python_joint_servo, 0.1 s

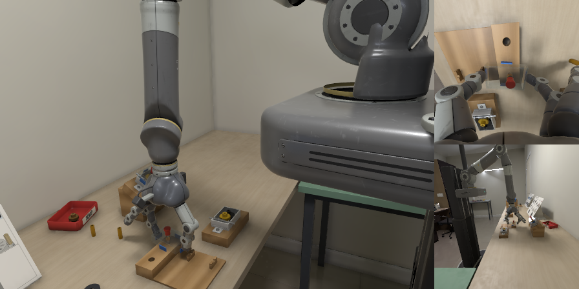R joints -2 56 2 120 -30 3 32, 474 30 57, 2 0 -100, 100 -1 2, 82, tips 0 -55 176, 30 124 157, 0 50 176, -30 125 157. Torso joints 934. Base. Camera -21 499 512, 55 -77 -31, -82 -57 -3
arm.servo_j([-0.041, 0.977, 0.032, 2.098, -0.515, 0.057, 0.553])
arm.gripper.move(0.082)
arm.move_thumb(0.000, -0.055, 0.176)
arm.move_index(0.030, 0.124, 0.157)
arm.move_middle(0.000, 0.050, 0.176)
arm.move_ring(-0.030, 0.125, 0.157)
torso.move(0.934)
base.move(0.000, 0.000, 0.000)

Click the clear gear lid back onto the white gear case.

arm.gripper.move(0.064)
arm.move_thumb(0.000, -0.034, 0.173)
arm.move_index(0.030, 0.117, 0.163)
arm.move_middle(0.000, 0.014, 0.170)
arm.move_ring(-0.030, 0.118, 0.163)
